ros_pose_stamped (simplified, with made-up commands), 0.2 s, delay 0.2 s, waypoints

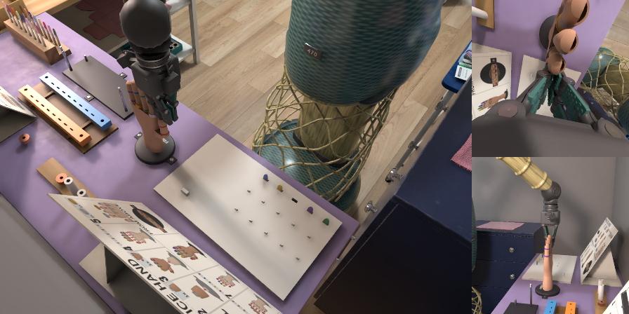R 646 -98 1018, 0 1 -100, -100 -4 0, 3. Camera 952 375 1628, -44 -37 -82, -67 74 2
pose: {position: {x: 0.6458, y: -0.0982, z: 1.0179}, orientation: {x: -0.722, y: 0.692, z: 0.003, w: 0.003}}
gripper: {position: 0.0034}

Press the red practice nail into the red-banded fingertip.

pose: {position: {x: 0.6457, y: -0.0983, z: 1.0127}, orientation: {x: -0.722, y: 0.692, z: 0.002, w: 0.002}}
gripper: {position: 0.0000}
